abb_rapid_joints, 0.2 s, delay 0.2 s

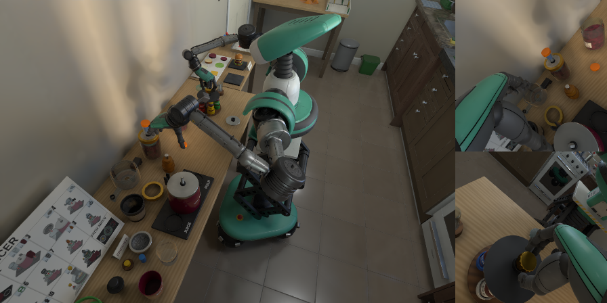R joints 103 39 -109 80 120 -107 -144, 445 -221 143, -1 0 -100, -100 -7 1, 39, tips 15 20 124, 24 74 125, 6 74 125, -10 40 66, -21 39 60. L joints 77 115 -46 124 115 -71 -5, 345 391 356, 0 0 -100, -94 34 0, 96, tips 15 12 123, 21 -106 124, 4 -106 125, -13 -107 122, -28 -104 102. Torso joints 268. Base. Camera -7 931 996, 17 -64 -75, -95 -31 6
T_ROB_R: MoveAbsJ [103.0,38.5,-109.2,80.1,120.2,-107.2,-143.8], vmax, fine, tool0;
T_ROB_R: g_MoveTo 38.5;
T_ROB_R: Set_thumb [15.2,20.3,124.1];
T_ROB_R: Set_index [23.6,73.9,125.5];
T_ROB_R: Set_middle [6.4,73.8,125.3];
T_ROB_R: Set_ring [-9.7,39.7,66.1];
T_ROB_R: Set_little [-21.4,39.0,59.5];
T_ROB_L: MoveAbsJ [77.3,115.0,-45.9,123.5,115.5,-70.8,-4.9], vmax, fine, tool0;
T_ROB_L: g_MoveTo 96.0;
T_ROB_L: Set_thumb [15.1,12.1,123.0];
T_ROB_L: Set_index [21.1,-105.7,124.2];
T_ROB_L: Set_middle [3.7,-105.8,125.3];
T_ROB_L: Set_ring [-12.5,-106.9,121.6];
T_ROB_L: Set_little [-28.1,-104.4,102.2];
Set_torso [267.8];
Set_base [0.0,0.0,0.0];

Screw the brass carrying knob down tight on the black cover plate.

T_ROB_R: MoveAbsJ [102.9,38.6,-109.2,80.3,120.0,-107.1,-143.8], vmax, fine, tool0;
T_ROB_R: g_MoveTo 15.4;
T_ROB_R: Set_thumb [15.3,29.1,123.6];
T_ROB_R: Set_index [23.4,66.4,125.2];
T_ROB_R: Set_middle [6.4,67.0,124.7];
T_ROB_R: Set_ring [-9.7,39.5,65.7];
T_ROB_R: Set_little [-21.4,39.1,59.9];
T_ROB_L: Set_thumb [15.1,12.0,123.1];
T_ROB_L: Set_middle [3.6,-106.1,125.7];
Set_base [0.0,0.1,0.0];
